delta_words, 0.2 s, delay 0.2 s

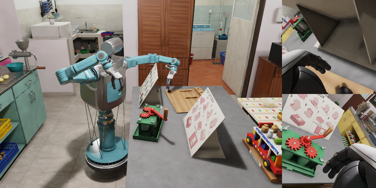R -155 558 1340, -1 100 0, 80 0 -59, 35, tips 15 22 125, 24 72 125, 6 71 125. L 260 779 1933, -1 100 0, 39 0 92, 96, tips 15 11 123, 24 -99 125, 7 -103 125. Base. Camera 854, 0 41 91, 100 1 0

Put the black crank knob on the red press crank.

R right 0 open 1t500500500i501500500m500500500 L down 7 tipaway 0 close 32t500486501i500520500m500521500 B500500500
